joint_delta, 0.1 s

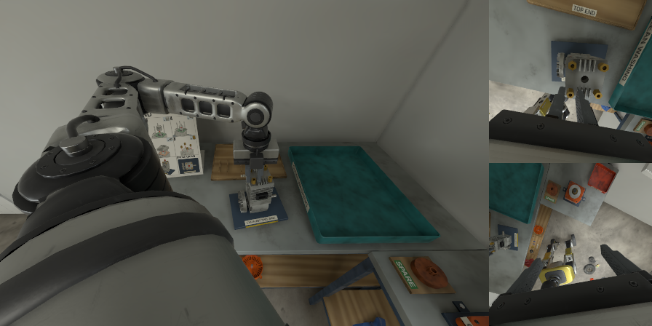R joints 158 39 -121 93 -40 106 -133, 346 -208 540, 0 0 -100, 0 -100 0, 110. L joints 90 83 -95 131 87 -86 103, 312 314 205, 0 0 -100, 82 -58 0, 21. Torso joints 482. Base. Head 53 42. Camera 90 67 561, 45 59 -67, 80 -60 0

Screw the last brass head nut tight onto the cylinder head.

R500500500499500501500500 L487501514501499499740500 B500500500
